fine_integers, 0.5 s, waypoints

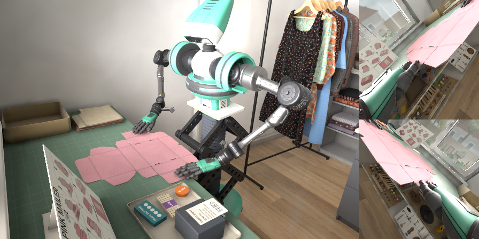R 279 -227 718, 24 10 -97, 88 41 26, 33, tips 55 104 74, 28 146 94, 5 158 96, -16 148 94, -40 123 85. L 294 284 714, 26 -11 -96, -87 41 -28, 34, tips 55 -104 74, 25 -147 92, 2 -159 95, -20 -149 93, -40 -121 87. Base. Camera 942 1074 1440, -52 -76 -39, -83 55 3
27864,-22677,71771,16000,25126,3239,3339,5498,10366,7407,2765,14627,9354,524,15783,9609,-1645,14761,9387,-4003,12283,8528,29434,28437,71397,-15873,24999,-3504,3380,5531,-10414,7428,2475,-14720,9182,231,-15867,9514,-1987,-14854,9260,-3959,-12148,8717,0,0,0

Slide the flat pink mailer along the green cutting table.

27728,-24377,71846,16123,25415,2792,1707,5507,10360,7409,2668,14219,9565,324,14971,10643,-1950,14197,10044,-4010,12283,8526,29217,27148,71370,-15846,25445,-2909,1516,5481,-10384,7432,2897,-13890,10180,765,-14733,10786,-1500,-13999,10252,-3937,-12109,8657,26,-30,-1
